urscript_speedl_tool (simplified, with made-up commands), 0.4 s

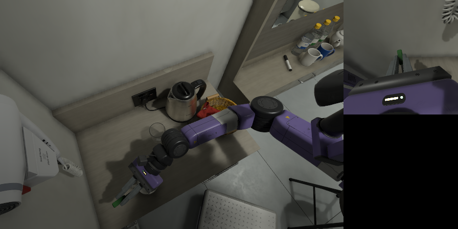R -154 648 25, -67 44 -60, -67 0 74, 15. Camera 806, 2 88 47, 100 -2 0

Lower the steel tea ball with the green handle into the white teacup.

speedl(in_tool([-0.002, -0.009, -0.070, 0.08, 0.62, -0.01]), a=5)
rq_move(255)
